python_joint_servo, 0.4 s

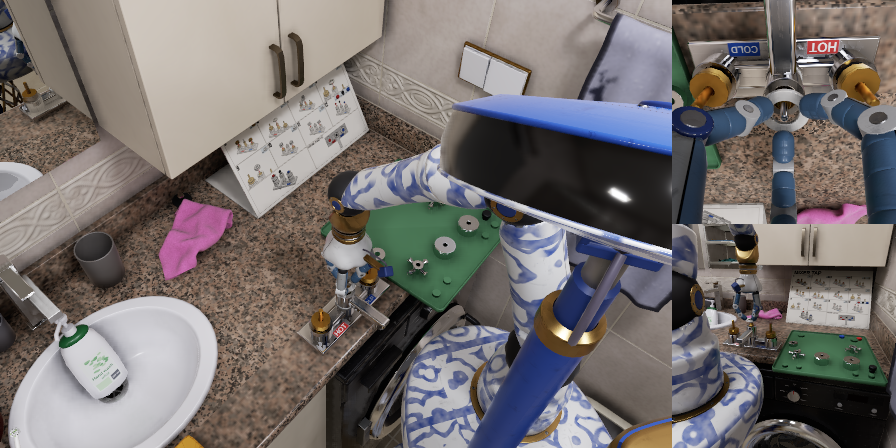R joints -49 14 -12 120 4 46 -58, 353 232 119, 0 0 -100, -4 100 0, 24, tips 0 -18 145, 19 11 145, -18 10 146. Torso joints 569. Base. Camera -260 428 1071, 61 -17 -77, -26 -97 1
arm.servo_j([-0.855, 0.241, -0.209, 2.100, 0.070, 0.804, -1.010])
arm.gripper.move(0.024)
arm.move_thumb(0.000, -0.018, 0.145)
arm.move_index(0.019, 0.011, 0.145)
arm.move_middle(-0.018, 0.010, 0.146)
torso.move(0.569)
base.move(0.000, 0.000, 0.000)

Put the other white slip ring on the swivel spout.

arm.servo_j([-0.842, 0.278, -0.199, 2.123, 0.085, 0.742, -1.024])
arm.gripper.move(0.010)
arm.move_thumb(0.000, -0.012, 0.143)
arm.move_index(0.011, 0.006, 0.141)
arm.move_middle(-0.009, 0.006, 0.142)
